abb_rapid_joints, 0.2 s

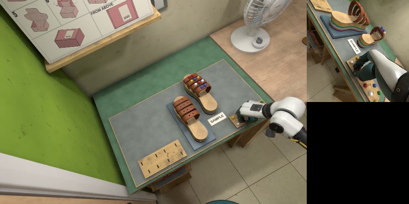R joints 1 41 102 49 -63 -12, 450 -392 37, 0 0 -100, 95 33 0, 6, tips 15 35 125, 24 55 126, 7 56 126, -10 41 62, -21 40 56. Torso joints 451. Base. Camera 338 22 896, 47 -16 -87, -58 -79 -17
MoveAbsJ [0.7,40.7,101.8,48.8,-63.1,-12.5], vmax, fine, tool0;
g_MoveTo 5.8;
Set_thumb [15.4,34.6,124.6];
Set_index [23.7,54.6,125.7];
Set_middle [6.5,56.3,125.7];
Set_ring [-9.5,40.8,62.1];
Set_little [-21.2,39.8,56.0];
Set_torso [450.6];
Set_base [0.0,0.0,0.0];

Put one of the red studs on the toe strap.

MoveAbsJ [0.6,41.4,102.5,49.1,-63.6,-11.7], vmax, fine, tool0;
g_MoveTo 0.0;
Set_thumb [15.3,39.1,123.1];
Set_index [23.2,53.8,125.3];
Set_middle [6.3,52.9,124.7];
Set_ring [-9.6,40.5,62.2];
Set_little [-20.9,40.1,55.8];
Set_base [0.1,-0.1,0.0];
